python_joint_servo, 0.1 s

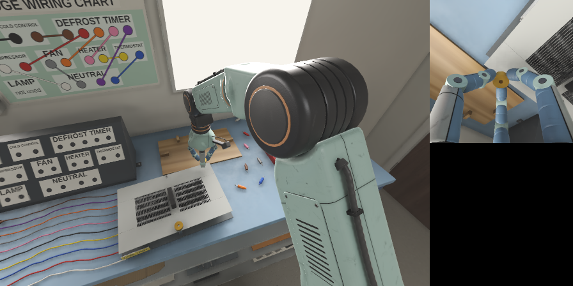R joints -9 25 88 -2 57 -95, 515 84 101, 0 0 -100, -26 97 0, 20, tips 0 -18 146, 15 9 146, -16 9 145. Torso joints 210. Base. Camera 55 185 633, 69 -22 -69, -30 -95 0
arm.servo_j([-0.160, 0.438, 1.531, -0.033, 0.995, -1.656])
arm.gripper.move(0.020)
arm.move_thumb(0.000, -0.018, 0.146)
arm.move_index(0.015, 0.009, 0.146)
arm.move_middle(-0.016, 0.009, 0.145)
torso.move(0.210)
base.move(0.000, 0.000, 0.000)

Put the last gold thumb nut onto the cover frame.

arm.servo_j([-0.240, 0.458, 1.497, -0.048, 1.012, -2.076])
arm.gripper.move(0.005)
arm.move_thumb(0.000, -0.009, 0.142)
arm.move_index(0.004, 0.001, 0.140)
arm.move_middle(-0.006, 0.004, 0.140)
